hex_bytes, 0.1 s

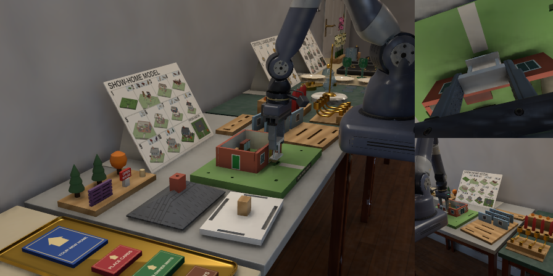R 196 420 1269, 0 100 0, -48 0 -88, 55. Base. Camera 509, 0 30 95, 100 1 0

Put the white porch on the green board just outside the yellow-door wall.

7F87FA80380080080096D800800800
